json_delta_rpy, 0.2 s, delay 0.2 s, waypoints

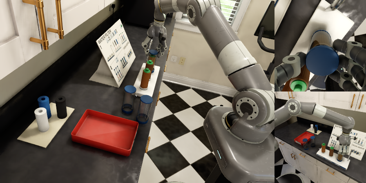R 293 -681 1083, 0 0 -100, -97 -26 0, 53, tips 0 -36 176, 30 30 177, 0 41 179, -30 28 176. Camera 518 470 1640, -12 -79 -60, -99 4 14

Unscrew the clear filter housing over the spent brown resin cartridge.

{"arm": {"position": {"x": -0.9, "y": -4.0, "z": -0.2}, "rotation": {"roll": 0.0, "pitch": 0.0, "yaw": 27.0}, "grip": 0.25, "thumb": {"thumb_x": 0.0, "thumb_y": 11.0, "thumb_z": -2.2}, "index": {"index_x": 0.0, "index_y": -1.8, "index_z": -0.2}, "middle": {"middle_x": 0.0, "middle_y": -12.5, "middle_z": -2.3}, "ring": {"ring_x": 0.0, "ring_y": 0.1, "ring_z": 0.0}}}
